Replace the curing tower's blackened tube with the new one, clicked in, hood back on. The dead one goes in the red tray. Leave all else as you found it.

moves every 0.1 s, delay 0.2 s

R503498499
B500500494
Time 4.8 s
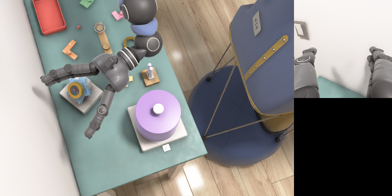C571 R452722323422507438438496578152t500408677i515590678m485590678e464710481

B500500480
B500500463
B500500449
B500500441
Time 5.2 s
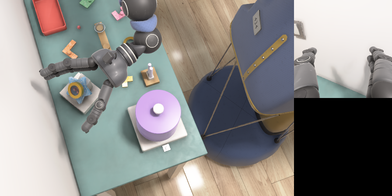C571 R449723330420507441441496580152t500408677i515590678m485590678e466710485

B500500441
B500500448
B500500462
B500500480
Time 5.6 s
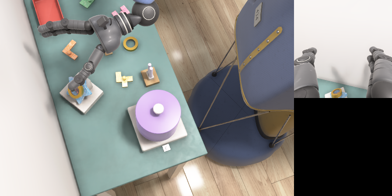C571 R443722360411507455455496589152t500408677i515590678m485590678e484710510

hold
hold
hold
hold
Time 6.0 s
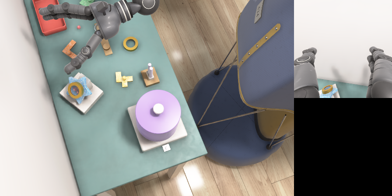C571 R442722370409507460459496591152t500408677i515590678m485590678e494710520

R505500489497500496500t500502500i500498500m500498500
R507502479493499492500t500511500i500489500m500489500
R508504473490499489500t500512500i500488500m500488500
R509505474489500487500t500510499i500489499m500489499e482504460
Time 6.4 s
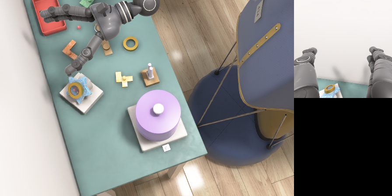C571 R443723367409509459458501591152t500410677i515588678m485588678e492710517

R512504474488500485500t500508499i500490499m500490499e482498460
R514504475486501483500t500506500i500489500m500489500e485488462
R517504475485502482500t500506500i500488500m500488500e490477467
R519505476485502480500t500507500i500488500m500488500e496458473
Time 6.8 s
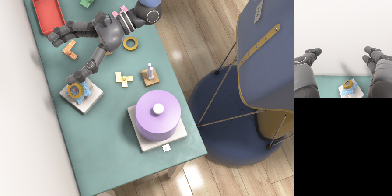C571 R446726356413518455460525588125t500424676i515572678m485572678e484710501

R522504477484503478500t500507500i500488500m500488500e503441480
R525504479484504477500t500508500i500488500m500488500e507441486
R527505481483505475500t500508500i500488500m500488500e510446488
R528505482483506473500t500509500i500489500m500489500e514445492
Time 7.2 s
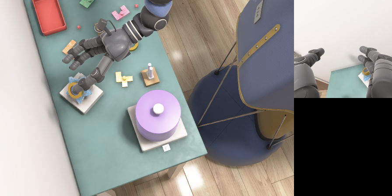C571 R454728346418531452475556579102t500433677i515557678m485557678e481693488

R526504485483507472500t500510500i500495500m500495500e513459498
R524503489484508471500t500510500i500496500m500496500e507484503
R523503491484509471500t500509500i500498500m500498500e502499505
R522502492485510472500t500501500e499506505
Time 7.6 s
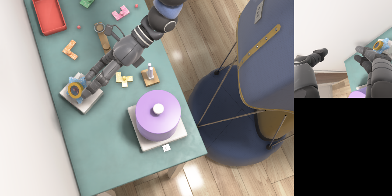C571 R465731340428547449508579561080t500444677i515546678m485546678e486670481

R523502492487511472500t500507499i500493499m500493499
R524502492488513471500t500505500i500499500m500499500
R526502493489514472500t500508500i500495500m500495500e505488502
R527503494490515473500t500501500i500503500m500503500e508482503
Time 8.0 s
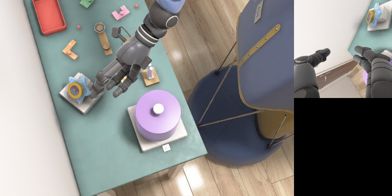C571 R475733337442562447549578538067t500452676i515542678m485542678e486669481

R529502495491515472500i500503500m500503500e505491501
R529503496492516472500
R531504497493517472500
R534505497495518473500
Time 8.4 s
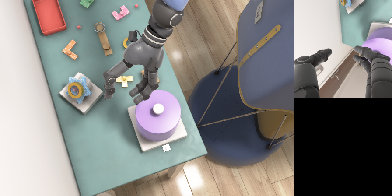C571 R487735334458574448583555511066t500455676i515544678m485544678e488663480

R536504498497517475500
R536503498498515478500
R533504499499513482500e497503496
R528503500500511486500e498501496
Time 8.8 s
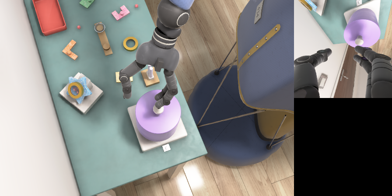C571 R501737334474583450597521484068t500454676i515544678m485544678e487664477

R521502500500507490500e499502498
R514501500500504493500
R508500499500502496500
R504500499
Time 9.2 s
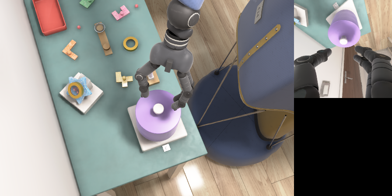C571 R511739334482586452595504471068t500454676i515544678m485544678e486664474

hold
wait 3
R502499498
hold
hold
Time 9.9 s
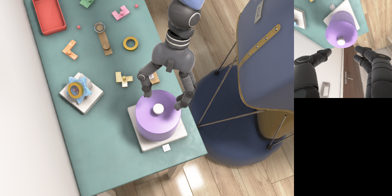C571 R513739334484586452595500469068t500454676i515544678m485544678e486665474

hold
R500504498t500506500i500494500m500494500
R498510497t500502500i500498500m500498500
R496517495501501500500t500511498i500492499m500492499
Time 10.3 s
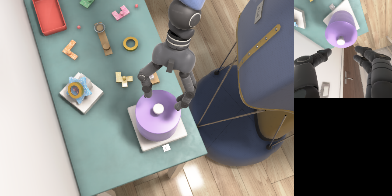C571 R513739334484586452595500469067t500454676i515544678m485544678e486664473

R495521494t500505500i500495500m500495500
R496522494t500504501
R496521496t500505501i500493501m500493501
R497518497t500511500i500489500m500489500
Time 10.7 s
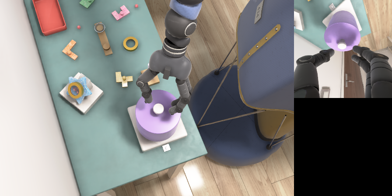C571 R511747332484587453595500468052t500463676i515537677m485537677e484669471

R498513497t500512500i500488500m500488500
R499508497500500500500t500512500i500488500m500488500
R500504498
Rt500507497i500495498m500495498
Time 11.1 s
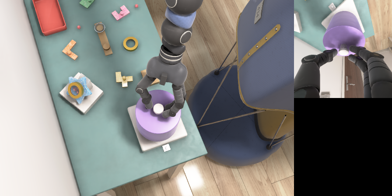C571 R510754331484587453595500468029t500474677i515526678m485526678e481675469

R501500499t500515494i500489496m500490496
Rt500523489i500483493m500483493
Ri500483493
Rt500523490i500481493m500481493
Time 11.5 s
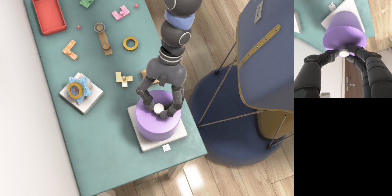C571 R509755331484587453595500468020t500479675i515522677m485521677e481676469

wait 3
R501493499
R502486499
R502477499
R501469499e508482508
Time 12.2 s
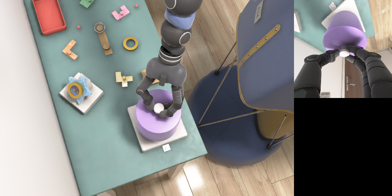C571 R509754331484587453595501468018t500480675i515520677m485521677e481675469

R501460499e511475510
R500454499
R494452496
R486456492
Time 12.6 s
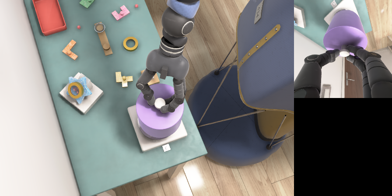C571 R510740331484587453595500468018t500480675i515520677m485521677e484667471

R471471484
R458488478
R452499475e493510491
R451503475499500500500e493511489
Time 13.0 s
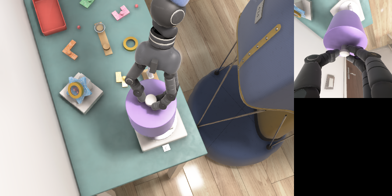C571 R500725327484587453595500468018t500480675i515520677m485521677e488659471

R453508476e492513487
R455513477
R458522479
R463531481
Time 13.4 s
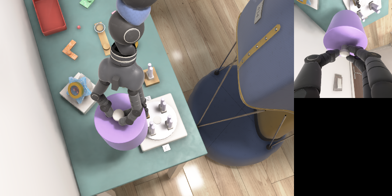C571 R479727317486587453595499469018t500480675i515520677m485521677e485663465

R471541485
R480546489
R489546493e490530497
R496540497e493524500
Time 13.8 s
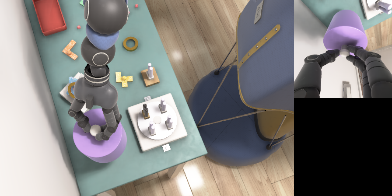C571 R464742310486587453595499469018t500480675i515520677m485521677e480672459

R500532498
R501524499
R502517499
R502512499t500517493i500486495m500486495
